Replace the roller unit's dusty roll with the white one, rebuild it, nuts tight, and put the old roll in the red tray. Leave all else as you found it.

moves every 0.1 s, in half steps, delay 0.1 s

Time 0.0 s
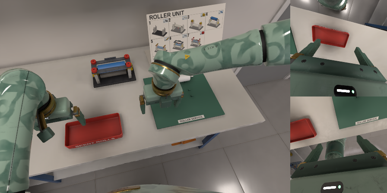C558 R511633319500600500597500523110e571541302 L433626298499600500403499477110e441578226

hold
Le489500500
Le473502497
Le464502497
L499500498
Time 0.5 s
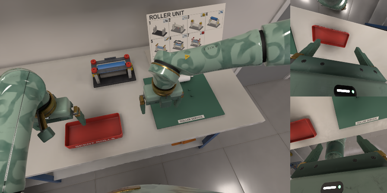C558 R511633319500600500597500523110e571541302 L433626298499600500403499477110e439578226

hold
hold
hold
B502496497
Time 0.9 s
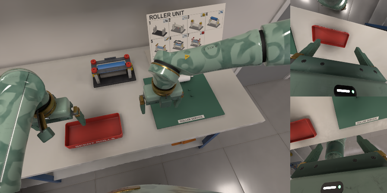C558 R511633319500600500597500523110e571541302 L433626298499600500403499477110e436579226

B506487491
R503500501 B510476483
B514464475
B518455468
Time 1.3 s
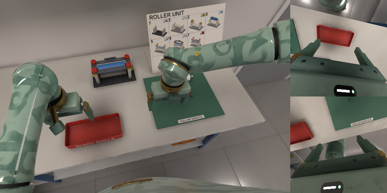C558 R520632323500600501598500519110e578541303 L441627305500600500402500481110e441579231

B521449464
L502498499 B523443460
B523441459
B522442459
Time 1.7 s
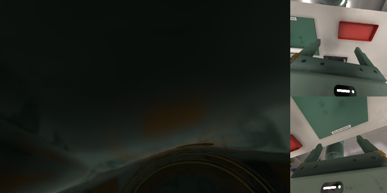C558 R554633334500600501600500508110e606541307 L473626325499600500400499492110e463579250

B521446462
B520451466
B517458471
B513469478
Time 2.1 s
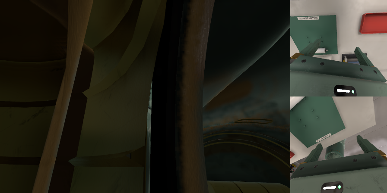C558 R587633340499600500600501497110e637541308 L506626340499600500400499503110e488579268

B508481487
B503492495
hold
hold
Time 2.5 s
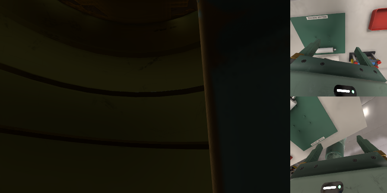C558 R597633341499600500600501493110e649541307 L517626344499600500400499506110e499579274

hold
hold
hold
hold
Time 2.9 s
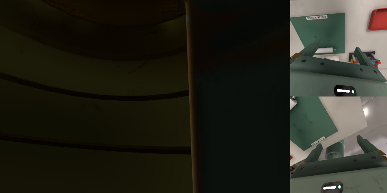C558 R597633341500600500600500493110e649541307 L516626344499600500400499506110e498579274

hold
hold
L501500502500504500500
L505498509502512499500
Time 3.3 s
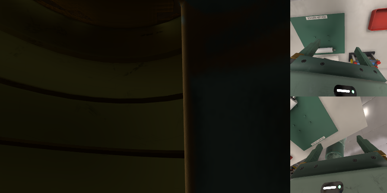C558 R597633341500600501600500493110e649541307 L516626344499600500400499507110e498579274

L508496516503524497500
L510496520505536496500
L509498524507546495500e463492527
L508500527507556497500e453488535
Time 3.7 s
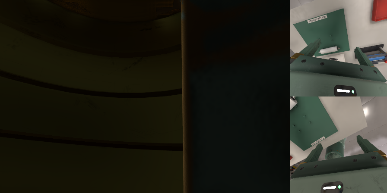C558 R597633341500600501600500493110e649541307 L518626347502600502404501528110e496578277

L507500529506564498500e449484541
L500502528506570498500e446480542
L488506526504576499500e439476543
L474508523502578499500e435468544
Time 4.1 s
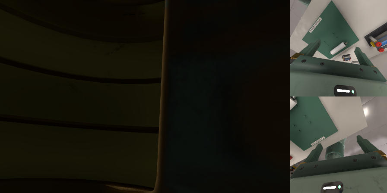C558 R597633341500600501600500493110e649541307 L519626354504600505429500570110e485575285

L460510519502580499500e429462544
L444512517500576500500e428456541
L427514515499572503500e428450536
L411512515497568503500e429444532
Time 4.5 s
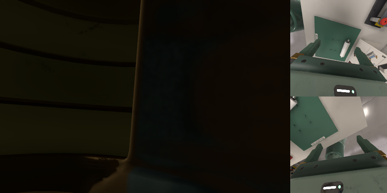C558 R597633341500600501600500493110e649541307 L509629358506600502480499598110e471567294

L397508511496564501500e429442527
L388502511498558501500e432442518
L380498510498550501500e436440512
L379494508499542503500e441442508
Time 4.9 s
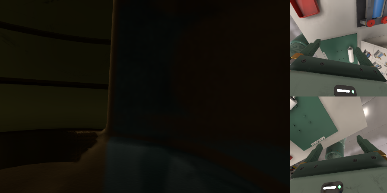C558 R597633341500600501600500493110e649541307 L486630361503600498526501596110e456554300

L383488506501536502500e447446501
L388484504503532501500e454450496
L397482501503526501500e459454494
L409484498503520501500e466462494
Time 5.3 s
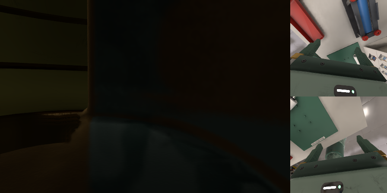C558 R597633341500600501600500493110e649541307 L461628362502600498551501586110e444543301

L426486498503516501500e474470493
L444486498503512501500e480478493
L461490498503506501500e487484494
L482494498501502502500
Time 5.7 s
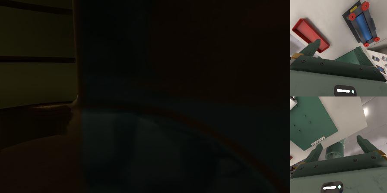C558 R597633341500600501600500493110e649541307 L446625362501600500560500580110e438536299

hold
L500500500
hold
hold
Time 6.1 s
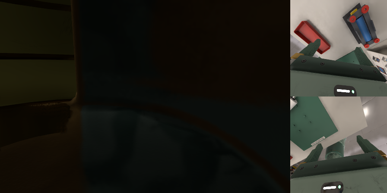C558 R597633341500600501600500493110e649541307 L445625362500600500560500580110e437535299

L499498498
hold
hold
Re504504500 Le495504498
R500498500
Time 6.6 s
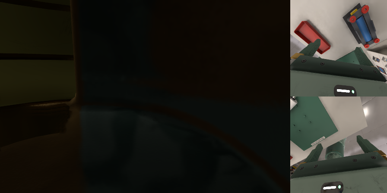C558 R597633341500600501600500493110e649541307 L445625362500600500560500580110e437535299

Re505506502 Le492506497
Re507506502 Le492506497
Re508508503 Le492510495
Re508506503 Le492508495
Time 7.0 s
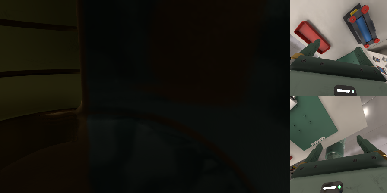C558 R597633341500600501600500493110e650542308 L445625362500600500560500580110e436536299

Re508510503 Le492510495
Re508510503 Le490512495
Re510510503 L500498500e490512495
Re510512503 Le490514495
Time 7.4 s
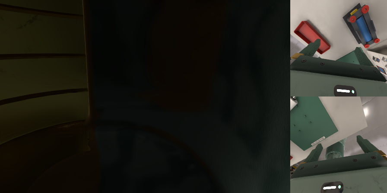C558 R597633341500600501600500493110e652544308 L445625362500600500560500580110e434538298

R500498500e510514503 L502498499e490516495
Re510514505 Le489516494
Re510514505 Le489518494
Re510516505 Le489520494
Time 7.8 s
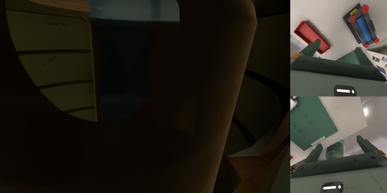C558 R597633341500600501600500493110e654547309 L445624362500600500560500580110e431542297

Re510518505 Le490520495
Re510516505 Le492522495
R500498500e510518505 Le492524495
Re508520505 Le492524495
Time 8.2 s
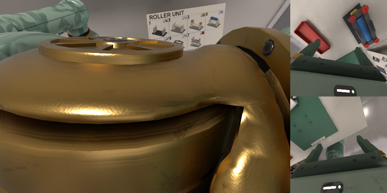C558 R597633341500600501600500493110e657550310 L445624362500600500560500580110e429546295

Re508520505 Le492526495
Re508518505 Le492526495
R500500500e508520505 Le492528497
Re508520505 L500498500e492528497
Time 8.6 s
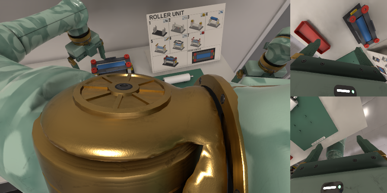C558 R597632341500600501600500493110e659555311 L445624362500600500560500580110e427552294

Re508520505 Le492528497
Re508520503 Le495528498
Re506520504 L500500500e495528498
Re506518504 Le496526500
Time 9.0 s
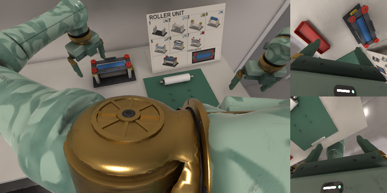C558 R597632341500600501600500494110e661559312 L445624362500600500560500580110e426558293

R500500500e506518504 Le496526500
Re506518504 Le496526500
Re506518504 Le496528500
Re506518504 Le496528501
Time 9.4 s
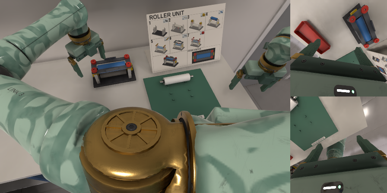C558 R597632341500600501600500494110e662563313 L445624362500600500560500580110e424563293

Re504518505 Le496528501
Re504520505 Le496530501
Re504520505 L500500500e496530501
Re504520505 Le497530503
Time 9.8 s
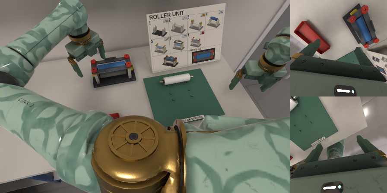C558 R597632341500600501600500493110e663567314 L445624362500600500560500580110e424570293

Re504520505 Le497530503
Re504520505 Le498530505
Re502520506 Le498530505
R500500500e502520506 Le498530505
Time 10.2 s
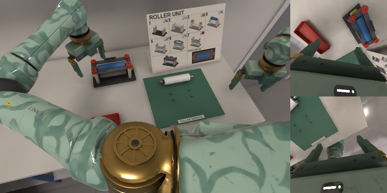C558 R597632341500600501600500494110e664572315 L445624362500600500560500580110e423576293

Re502520506 L500500500e498530507
Re502520506 Le498530507
Re502520506 Le498528507
Re502518506 Le499528509
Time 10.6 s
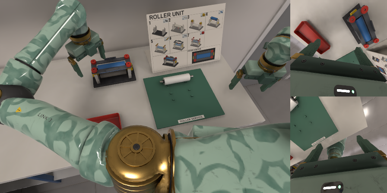C558 R597633341500600501600500494110e665576316 L445624362500600500560500580110e423583294

Re502518506 Le499528509
Re500516506 Le500524506
Re500514506 Le500520506
Re500512504 Le500516506
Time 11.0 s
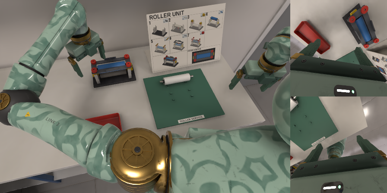C558 R597632341500600501600500494110e665580317 L445624362500600500560500580110e423588296

R500502500e501512504 L500502500e500516506
Re501508504 Le500512506
hold
Re501508502 Le500508504
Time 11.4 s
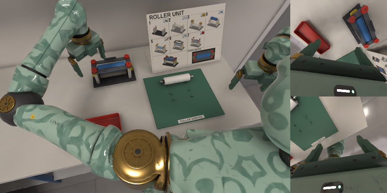C558 R597633341500600501600500494110e666582318 L445625362500600500560500580110e423592297

hold
hold
Re501504502 Le501508502
hold
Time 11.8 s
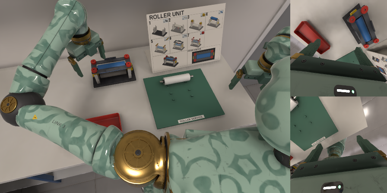C558 R597633341500600501600500494110e666583318 L445624362500600500560500580110e423593297

hold
hold
hold
R508500488500504500500 L498508505500512500460
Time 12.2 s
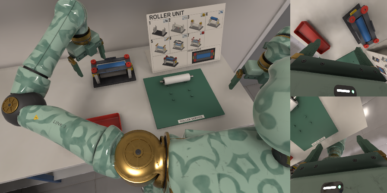C558 R597633341500600501600500494110e666583319 L445624362500600500560500580110e423594298

R519500476500506500500 L494516513500526500460
R525500465500508500500 L493522520500540500460
R530500461500510500500 L488530526500552500463
R524500467498508501500 L485540534500566500500
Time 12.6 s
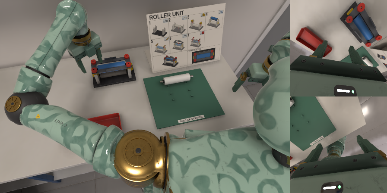C558 R600633337500600501599500489110e669584315 L444628365500600500574500568065e423595299

R517500476498506501500 L481546539502578499500
R510500488 L480548544502582499500
L480546542502580499500
L482542537502570499500
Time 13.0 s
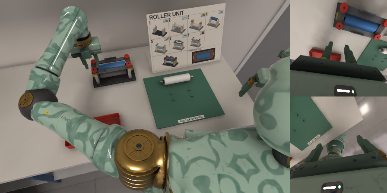C558 R604633332500600501599501485110e674585311 L440637373500600499598500519037e426601305

R499500498 L484536532503562501500
L487530528503552501500
L490524523501542502500
L493518515501532502500
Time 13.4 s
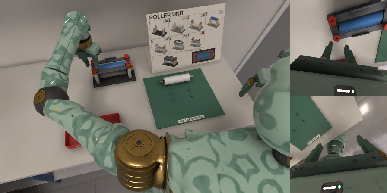C558 R604633332500600501599500485110e674585311 L436645380500600500596500472037e430607310

L495512510502522499500
L496506506502512499500
hold
hold
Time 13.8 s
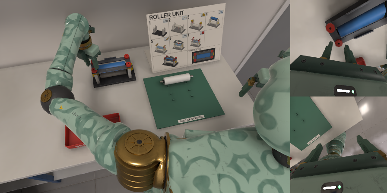C558 R604633332500600500599500485110e674585311 L435648383500600500589500455037e432609313

hold
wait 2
L501498497
hold
L502498499
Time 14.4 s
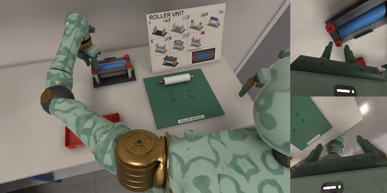C558 R604633332500600500599500485110e674585311 L435648383500600500589500455037e432609312

hold
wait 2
L499508498
L499520496
L499524496
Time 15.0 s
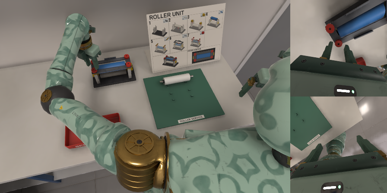C558 R604633332500600500599500485110e674585311 L435649383500600500589500455037e432610312

L500524496
L501520497
L499514498
L500506500
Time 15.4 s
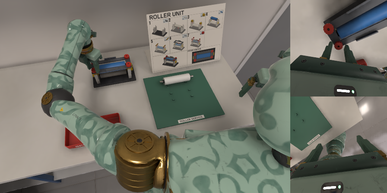C558 R604633332500600500599500485110e674585311 L435654382500600500589500455037e432612311

hold
hold
hold
L499500498498452501463
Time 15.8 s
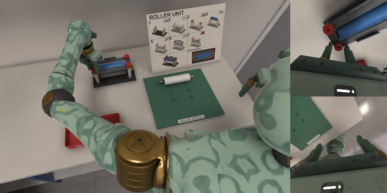C558 R604633332500600500599500485110e674585311 L435655383500600500589500455037e432612311

L499500498498402501500
L500498500501386502500
L500498500501386502500
L500498500501384502500
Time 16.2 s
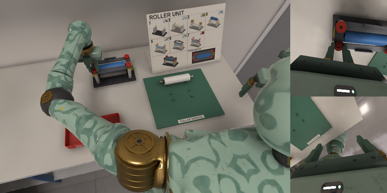C558 R604633332500600500599500485110e674585311 L435655382500600499598500521024e432611311

L500498500501384502500
L500498500501384502500
L500498500499384503500
L500498500499384503500
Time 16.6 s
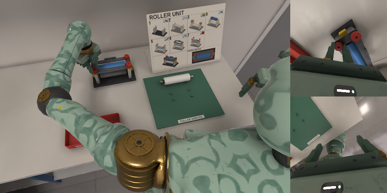C558 R604633332500600500599500485110e674585311 L435655382501600500547500589024e431608311

L500498500499384503500
L499498498498384501500
L499498498498384501500
L500496500498384501500
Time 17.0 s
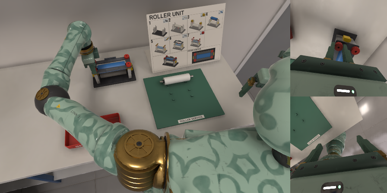C558 R604633332500600500599500485110e674585311 L435655383500600500461500592024e430606310

L500496500498384501500
L500496500498382501500
L500496500500382500500
L499496498500384500500
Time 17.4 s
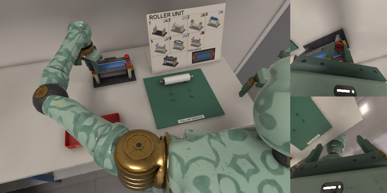C558 R604633332500600500599500485110e674585311 L435655383500600500404500529024e430605310

L499496498500384500500
L499496498501384502500e498484501
L500496500499386503500
L500496500498384501500
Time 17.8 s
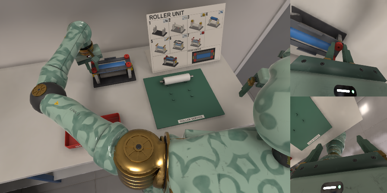C558 R604633332500600500599500485110e674585311 L435655383500600501416501445024e429602310

L499496498500384500500
L499496498501384502500
L499496498499384503500
L499496498499384503500
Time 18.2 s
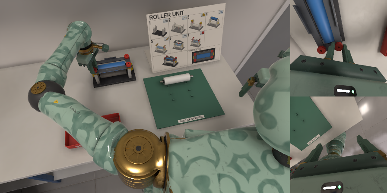C558 R604633332500600500599500485110e674585311 L435655383500600500488500401024e429600310

L499496498499394503500
L499496498498432501500
L499496498500476500500
hold
